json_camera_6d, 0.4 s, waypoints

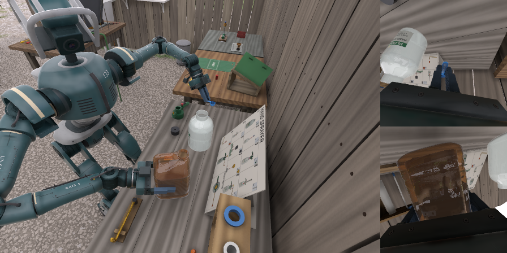R -70 185 700, 97 5 23, -14 -68 72, 90. L 89 -147 1017, 40 89 21, 72 -45 54, 11. Base. Camera 746, 3 -74 -68
{"right": {"position": [-0.070, 0.185, 0.700], "rotation": [-0.188, 0.735, 0.652, -0.137, -0.677, 0.723], "gripper": 0.090}, "left": {"position": [0.089, -0.147, 1.017], "rotation": [-0.573, 0.064, 0.817, 0.716, -0.446, 0.537], "gripper": 0.011}, "base": [0.000, 0.000, 0.000]}

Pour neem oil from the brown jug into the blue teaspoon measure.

{"right": {"position": [-0.069, 0.175, 0.691], "rotation": [-0.174, 0.737, 0.653, -0.135, -0.675, 0.726], "gripper": 0.080}, "left": {"position": [0.037, -0.149, 0.910], "rotation": [-0.657, 0.114, 0.745, 0.601, -0.516, 0.610], "gripper": 0.000}, "base": [0.000, 0.000, 0.000]}
